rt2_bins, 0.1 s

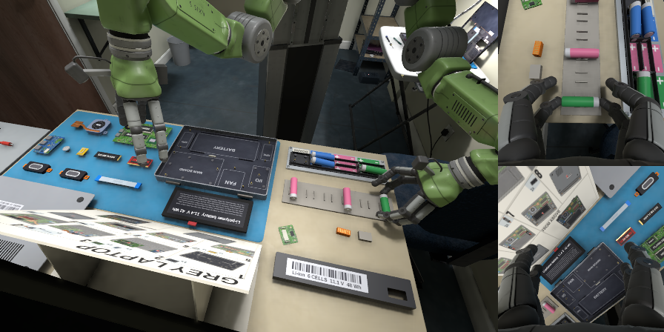R 333 -518 1027, 17 -21 -96, -94 -34 -9, 126, tips 18 -74 147, 18 74 147, -18 74 147, -18 -74 147. L 497 1 854, -24 -50 -83, -90 43 0, 73, tips 18 45 146, 18 -45 147, -18 -39 147, -18 38 147. Base. Camera 709 -392 1337, -63 15 -76, 23 97 1

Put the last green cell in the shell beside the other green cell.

0 128 128 128 128 128 128 0 128 128 128 128 128 128 128 128 128 128 128 128 128 128 128 128 128 128 106 128 128 128 128 128 128 128 129 127 128 128 128 128 128 128
